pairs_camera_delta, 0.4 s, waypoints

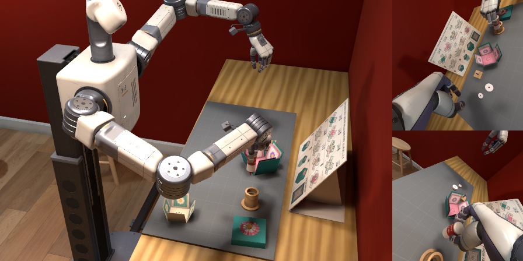R 197 93 1579, -2 83 56, 25 -54 80, 24, tips 15 26 124, 23 65 125, 7 66 125, -10 43 56, -22 42 51. L 251 -257 1833, -6 68 73, -69 -56 46, 4, tips 15 -33 124, 15 -61 125, 7 -43 74, -10 -40 66, -22 -39 59. Base. Camera 1123, 1 -83 -55

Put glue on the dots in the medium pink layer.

R: position x=+0 y=+0 z=+0 rotation rx=-0.1 ry=+0.0 rz=+0.0 grip=-15 thumb thumb_x=+1 thumb_y=+12 thumb_z=-3 index index_x=+0 index_y=-5 index_z=-2 middle middle_x=-1 middle_y=-5 middle_z=-2 ring ring_x=+0 ring_y=-1 ring_z=+0 little little_x=+1 little_y=+0 little_z=+0 | L: position x=-51 y=+11 z=+59 rotation rx=-3.7 ry=-2.8 rz=+1.7 grip=-1 thumb thumb_x=+0 thumb_y=+0 thumb_z=+0 index index_x=+0 index_y=+0 index_z=+0 middle middle_x=+0 middle_y=+0 middle_z=+0 ring ring_x=+0 ring_y=+0 ring_z=+0 little little_x=+0 little_y=+0 little_z=+0 | base forward=+0 left=+0 turn_left=+0.0
